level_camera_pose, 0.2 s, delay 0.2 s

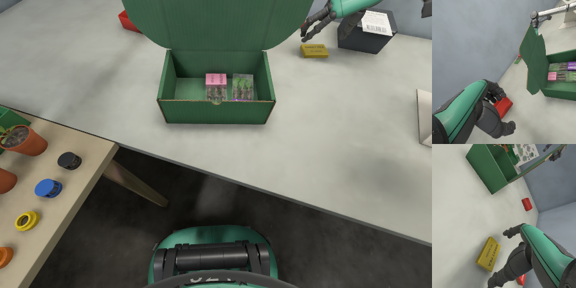R 314 299 505, -1 95 32, -100 0 -2, 96, tips 15 -10 124, 23 102 126, 6 104 125, -10 41 66, -22 40 59. L -266 82 390, 10 99 10, -71 14 -69, 56, tips 15 -11 124, 21 -83 125, 4 -83 125, -12 -83 121, -28 -86 109. Base. Head -3 46. Camera 357, 1 89 46, 100 -2 0
R579575376499595532400500498096t500500500i500500500m500500500r500500500l500500500 L433521348510599510429514431056t500500500i500500500m500500500r500500500l500500500 B500500500 E500500

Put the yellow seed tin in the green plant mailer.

R579577376499595532400500498096i500502500l500500499 L433521348510599510429514431057t500499501i500501501
